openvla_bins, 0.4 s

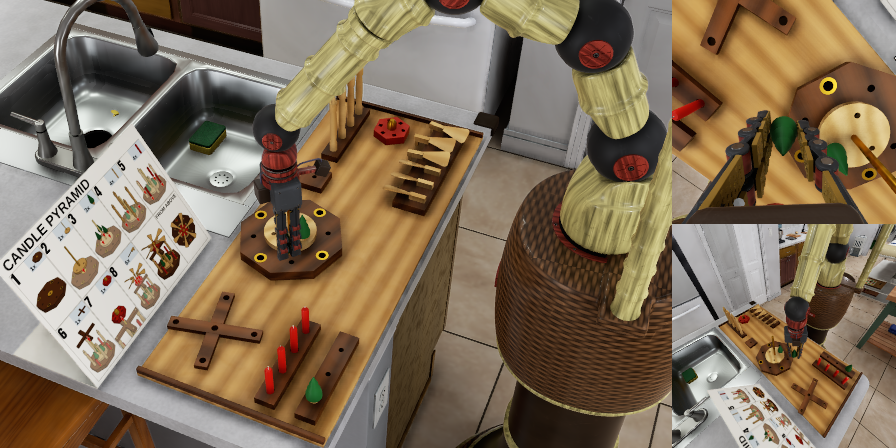R -98 35 1750, 2 72 69, -37 -64 67, 28. Base. Camera 1385, 0 -71 -70

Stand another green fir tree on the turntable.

106 93 183 128 163 162 43 128 128 128
